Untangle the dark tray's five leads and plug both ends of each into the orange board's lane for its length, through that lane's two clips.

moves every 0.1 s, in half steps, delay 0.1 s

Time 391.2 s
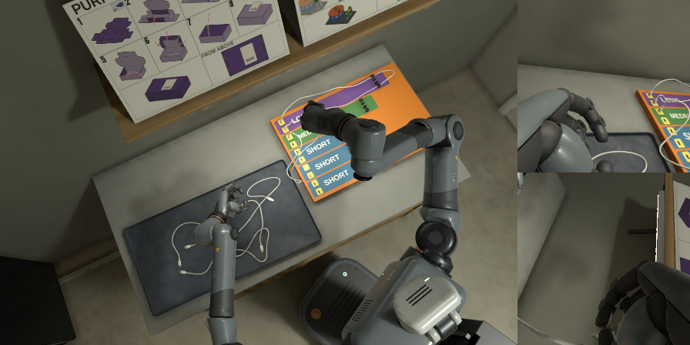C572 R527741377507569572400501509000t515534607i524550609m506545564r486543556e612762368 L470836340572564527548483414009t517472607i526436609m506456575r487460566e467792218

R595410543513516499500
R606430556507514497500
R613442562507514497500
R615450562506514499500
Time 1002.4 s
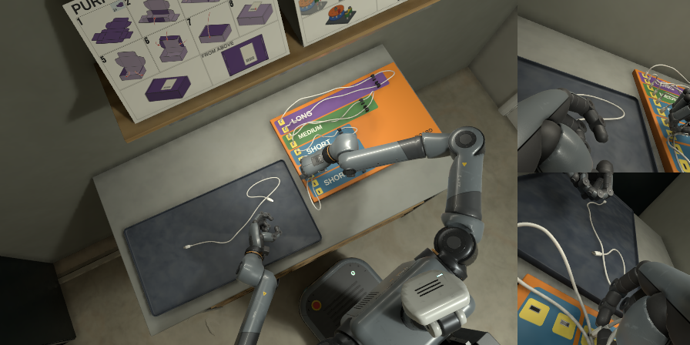C572 R528863369491600502404492474000t516534607i524550609m506545563r486542556e633777363 L496852321572553545562481424010t517472607i526436609m506456575r487460567e470800193

hold
hold
hold
R502502500498502500500
R500496500
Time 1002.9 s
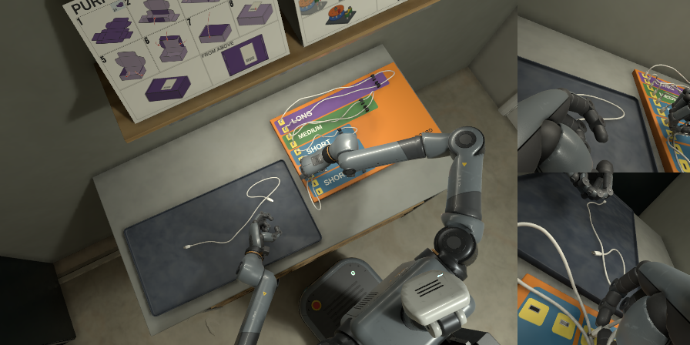C572 R528863370491600502404492474000t516534607i524550609m506545563r486542556e633777363 L496852321572553545562481424010t517472607i526436609m506456575r487460567e470800193

R500500500498502501500
R500504500
R500508500
R500510500
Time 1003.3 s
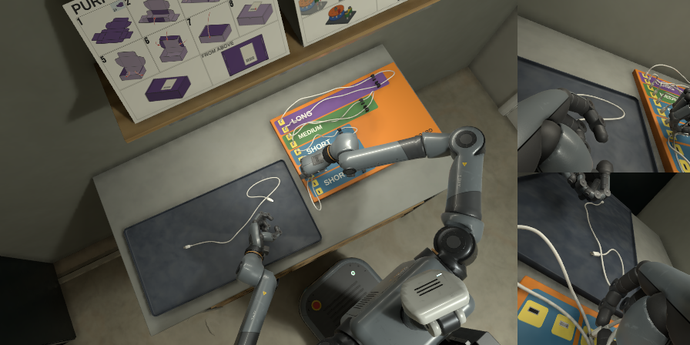C572 R528863370491600501404491475000t516534607i524550609m506545563r486542556e634777363 L496852321572553545562481424010t517472607i526436609m506456575r487460567e470800193

R500510502
hold
R502510499
R503510495
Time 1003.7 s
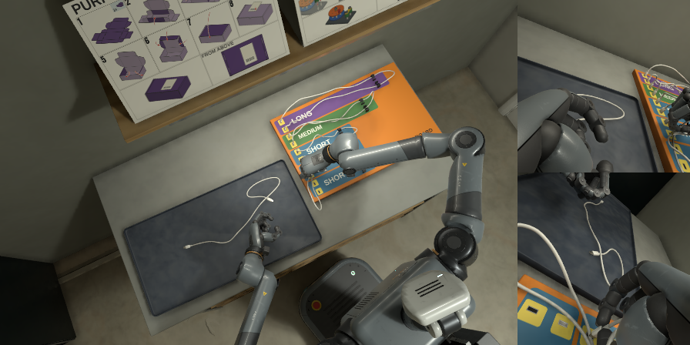C572 R528863370490600501404491475000t516534607i524550609m506545563r486542556e634777363 L496852321572553545562481424010t517472607i526436609m506456575r487460567e470800193

hold
R500510500
hold
hold
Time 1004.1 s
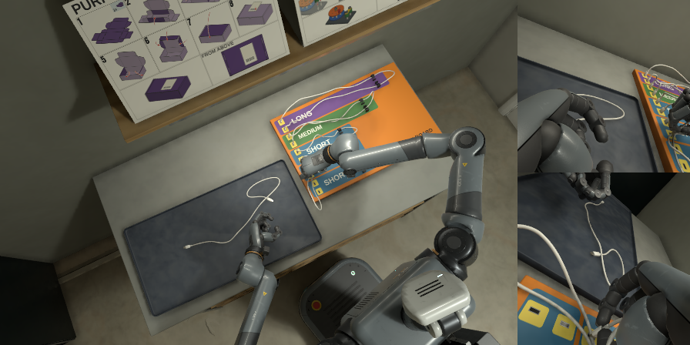C572 R528863370490600502404491475000t516534607i524550609m506545563r486542556e634777363 L496852321572553545562481424010t517472607i526436609m506456575r487460567e470800193

hold
R500502498498500500500
R500496498496500499500
R500498500
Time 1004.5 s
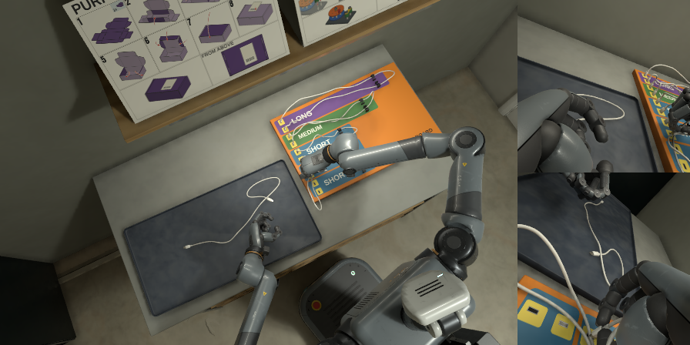C572 R528863370491600501403491475000t516534607i524550609m506545563r486542556e634777363 L496852321572553545562481424010t517472607i526436609m506456575r487460567e470800193

R500504500
R500508500
R500510500
R500510502
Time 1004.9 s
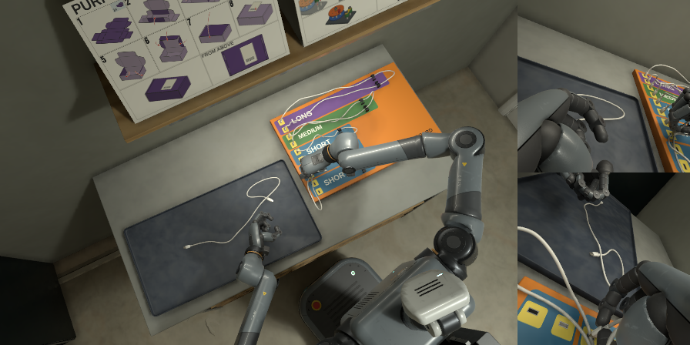C572 R528863370491600500403491476000t516534607i524550609m506545563r486542556e634778363 L496852321572553545562481424010t517472607i526436609m506456575r487460567e470800193

hold
R500510498
R503510495
hold
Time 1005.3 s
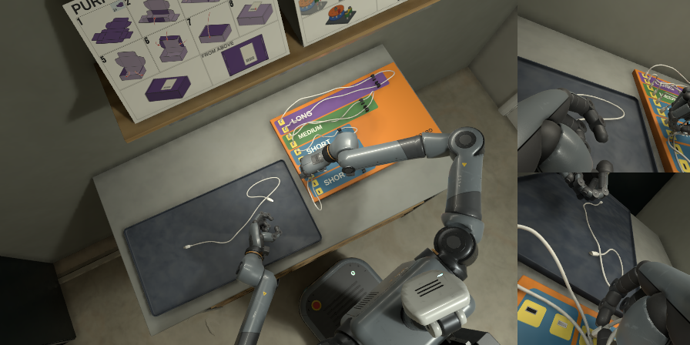C572 R528863370490600500403491476000t516534607i524550609m506545563r486542556e634778363 L496852321572553545562481424010t517472607i526436609m506456575r487460567e470800193

R500510498
hold
hold
hold
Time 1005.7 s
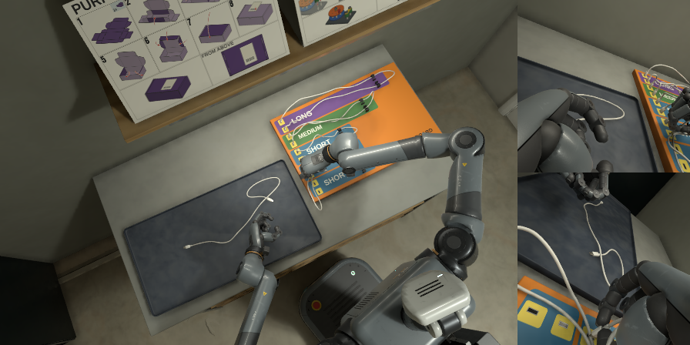C572 R528863370490600500403491476000t516534607i524550609m506545563r486542556e634778363 L496852321572553545562481424010t517472607i526436609m506456575r487460567e470800193

R502502499496500499500
R500496498492498498500
R500500498
R500504500498498500500
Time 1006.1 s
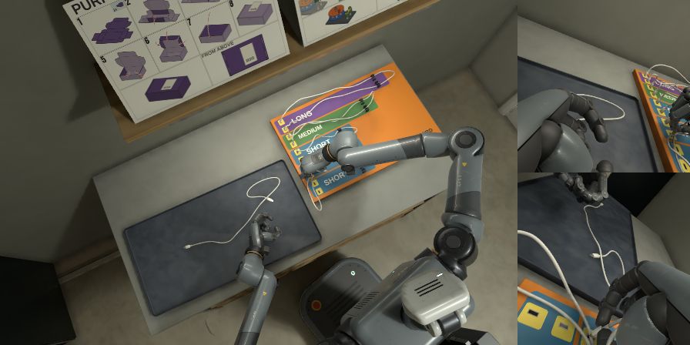C572 R528862370491600497404491475000t516534607i524550609m506545563r486542556e634778363 L496852321572553545562481424010t517472607i526436609m506456575r487460567e470800193

R500508498
R500510500
R500510502
hold
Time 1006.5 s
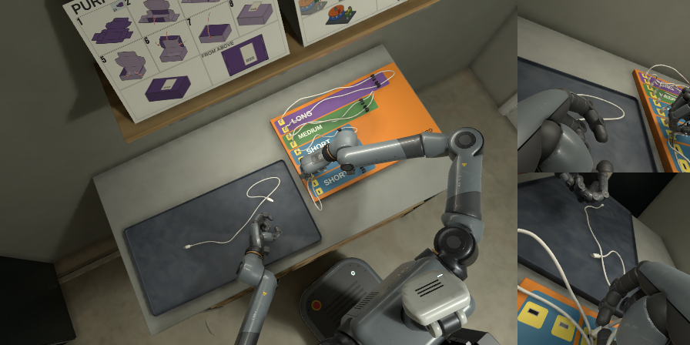C572 R528863370491600497404490475000t516534607i524550609m506545563r486542556e633779363 L496852321572553545562481424010t517472607i526436609m506456575r487460567e470800193

R500510498
R501510494
hold
R500510498
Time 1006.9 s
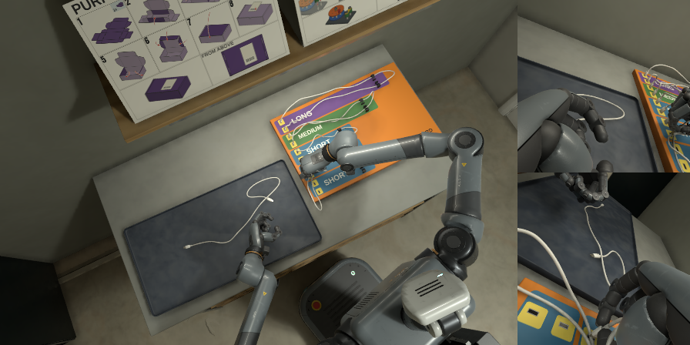C572 R528863369491600497404490475000t516534607i524550609m506545563r486542556e633779363 L496852321572553545562481424010t517472607i526436609m506456575r487460567e470800193

hold
hold
hold
R502502500496502501500
R504496501493504504500
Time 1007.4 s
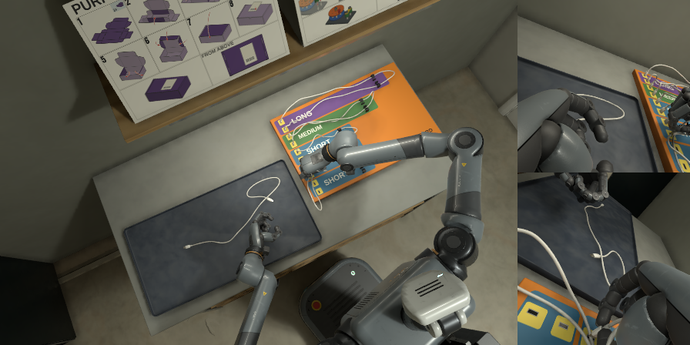C572 R528863370491600497404490475000t516534607i524550609m506545563r486542556e633779363 L496852321572553545562481424010t517472607i526436609m506456575r487460567e470800193

R502500500
R500504500498502501500
R500508500
R500510500
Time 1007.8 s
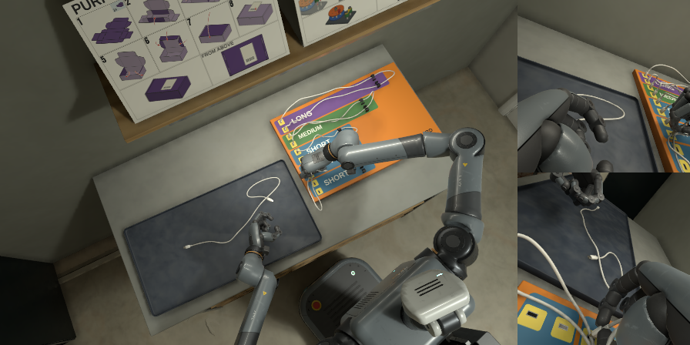C572 R528863370489599494403488477000t516534607i524550609m506545563r486542556e634779363 L496852321572553545562481424010t517472607i526436609m506456575r487460567e470800193

R500510500
R500510502
R500510498e496500501
R503510495e496496501
